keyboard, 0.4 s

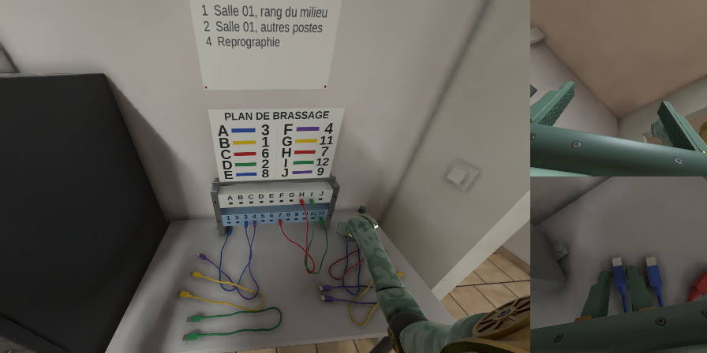R 362 626 530, 18 81 56, 96 0 -30, 24. L -390 166 -78, 13 -99 6, 78 6 -63, 110. Base. Head -25 32. Camera 1467, 0 53 85, 100 0 0

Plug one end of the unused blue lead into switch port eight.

R> f4
